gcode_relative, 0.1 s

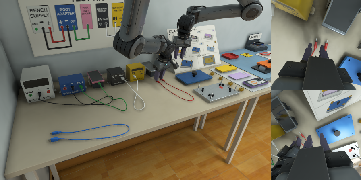R 172 -256 148, 13 -11 -99, -65 -76 -1, 29. L 222 -125 36, 20 -5 -98, -24 -97 0, 29. Base. Camera -297 722 543, 54 -66 -52, -77 -64 1

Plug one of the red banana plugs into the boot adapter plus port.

T2 G91 G1 X0.1 Y0.1 Z-6.2
